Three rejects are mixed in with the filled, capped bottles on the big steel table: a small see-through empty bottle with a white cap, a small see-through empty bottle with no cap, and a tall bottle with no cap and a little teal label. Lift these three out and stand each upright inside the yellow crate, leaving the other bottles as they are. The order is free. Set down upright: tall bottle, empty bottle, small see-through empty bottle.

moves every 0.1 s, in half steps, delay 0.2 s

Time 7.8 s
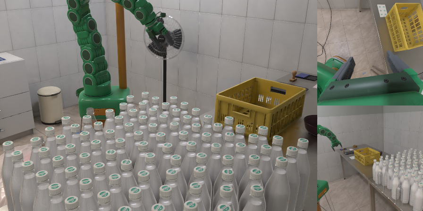C522 R507601712552585510564468430094e412522728

hold
R495500493
R489502481500500500496
R480502463498498500500
R470504446496498499496
R461504427490494499500
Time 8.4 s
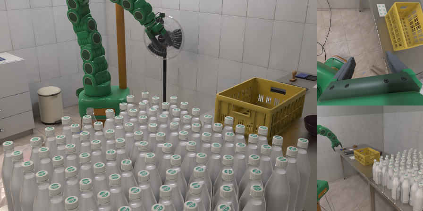C522 R506601709553585510564468430090e411522726

R454506412482490499496
R451506402475486498500
R449504400471484498497e456516462
R449504400468482501500
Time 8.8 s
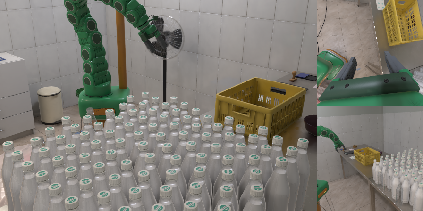C522 R497602693553584505568461437082e405525719

R449504400466480501496
R449504400466480501500
R447504401466482503496
R447504403466482503500
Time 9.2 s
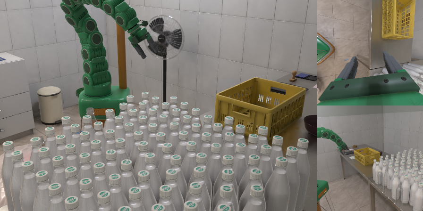C522 R486603672554584494575449458075e396529711

R447504403464482505496e463524469
R447506403465482507500e465526467
R449506404467482507496e471524468
R447506403467482509500
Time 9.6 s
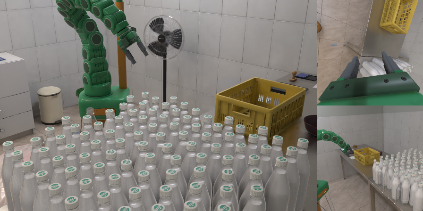C522 R475604651554582481580443482067e387533704

R449506402467482509497
R447504401467482509500
R447502401465482511496
R449502402465484511500
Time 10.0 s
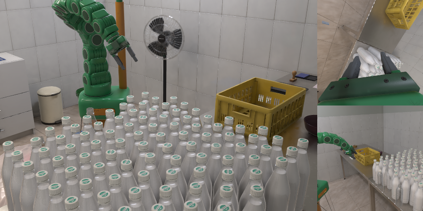C522 R464606630553579470584447507060e381539697

R449502402468484513500
R447504403468484513500
R447504403466484515500e481534464
R449504404466486515500e487532466
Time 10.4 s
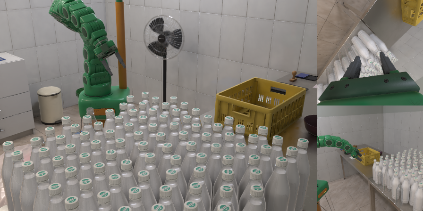C522 R452606609551575459586458530056e375545689

R447502405468486517497e495520468
R447500403468486517497e503510467
R449500402468486519500e507512465
R447500401470490517500e508516460
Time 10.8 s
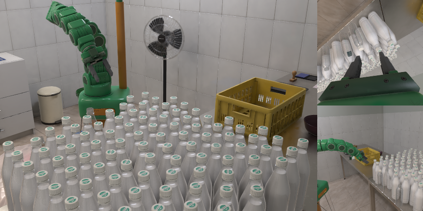C522 R441608589549570449584476548053e372552681

R449500404474492514500e510516458
R453502412481494511500e516512457
R461502427487496508500e518510459
R469498444e518508469
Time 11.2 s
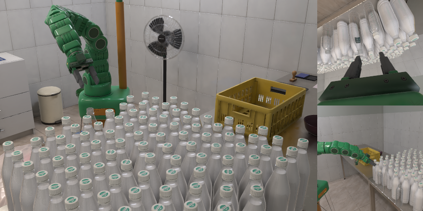C522 R430608568547565440581495558053e373556672

R484500462496500503500e515506478
R493496477e510502486
hold
hold
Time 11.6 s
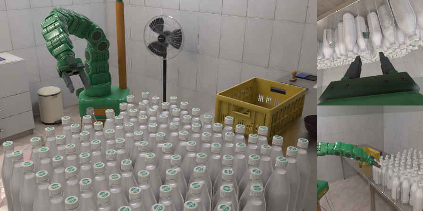C522 R424609558546564438580499559053e376558665

hold
R502500498500500500497
R507506491
R514514484500500500497
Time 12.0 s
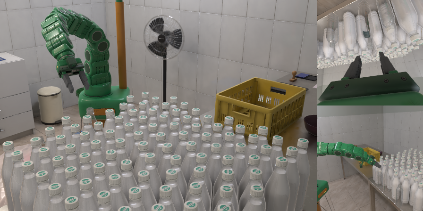C522 R424609557546563438581500559053e377558664

R524524470
R530534459498500500497e543518461
R535542452
R535546452
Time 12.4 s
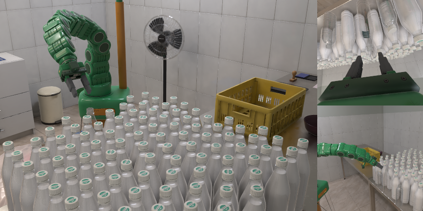C522 R428613552546564438580499560044e381561660

R530542459
R522532468e534516469
R515524478
R512520484500502500497
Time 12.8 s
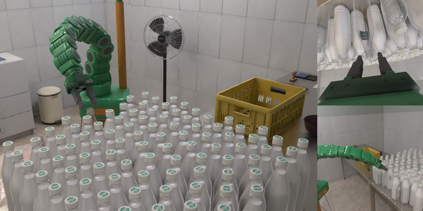C522 R435622543546563438580500560044e392568651

hold
R502504498
R500502500500500502497
hold
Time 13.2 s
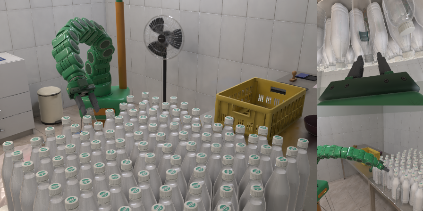C522 R437625540546563437581500559041e395570648

R500500500500500500497
hold
R500498502500500500497
hold
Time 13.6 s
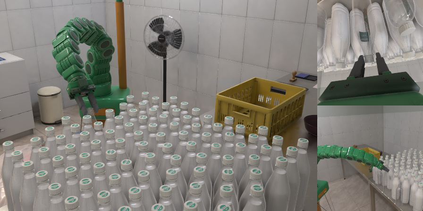C522 R437625540545563437581500559035e396570647

R500500500500500500497
hold
R500500500500500500497
hold
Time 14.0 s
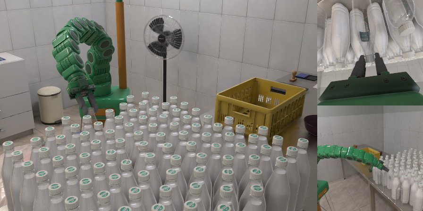C522 R437625540545563437581500559030e396570648

hold
hold
R498486500500500500496
R498472500500500500509
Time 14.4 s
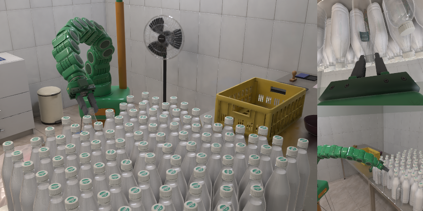C522 R437625540545563437581500559029e396570647

R496456503
R497448507
R497454507
R497468505
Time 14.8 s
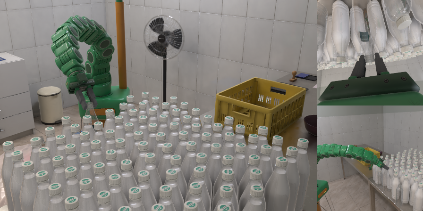C522 R436619540545563437581500559030e396567648

R498482502
hold
hold
hold
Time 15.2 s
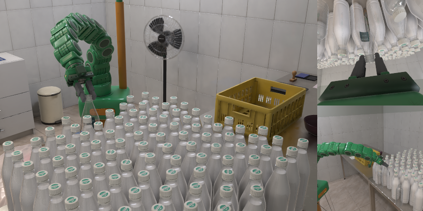C522 R435613541545564437581500559030e396563650

R492494511
R481490525
R472482543
R464476556
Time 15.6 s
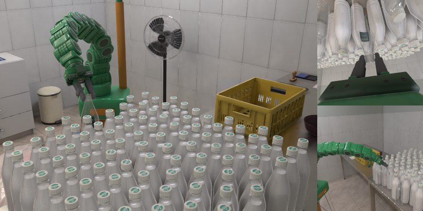C522 R434612543545563437581500558030e395562651

R460466573
R464458586
R482458598502496500500
R499456599502494500500
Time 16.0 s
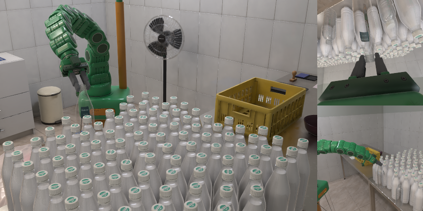C522 R427606556545563437581501558030e382555661

R518452594502494500500
R536456592502492498500
R555458587502490498500
R568460579500490500500
